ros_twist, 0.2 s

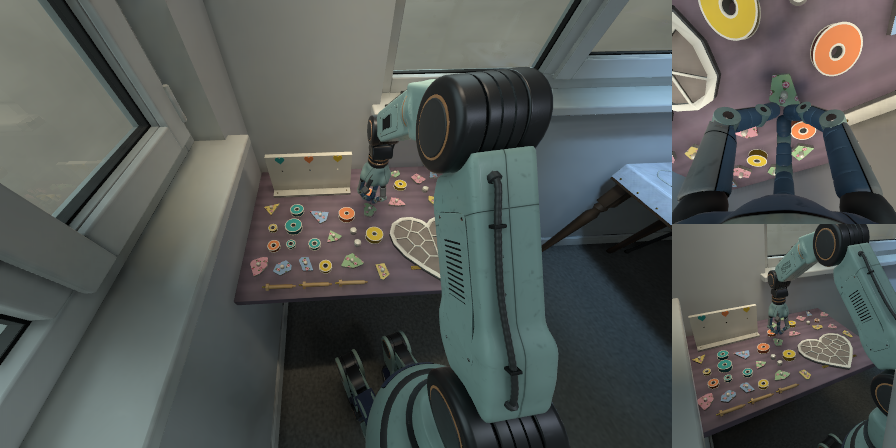R 518 -122 71, 0 0 -100, 97 23 0, 4, tips 0 -14 144, 7 4 143, -7 4 143. Base. Camera 53 184 632, 57 -21 -79, -35 -94 0

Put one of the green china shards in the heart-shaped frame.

twist: {linear: {x: 0.000, y: 0.000, z: 0.000}, angular: {x: 0.00, y: 0.00, z: 0.00}}
gripper: {position: 0.016}
thumb: {thumb_x: 0.000, thumb_y: -0.058, thumb_z: 0.032}
index: {index_x: 0.089, index_y: 0.050, index_z: 0.052}
middle: {middle_x: -0.089, middle_y: 0.055, middle_z: 0.052}
cmd_vel: {linear: {x: 0.000, y: 0.000}, angular: {z: 0.00}}
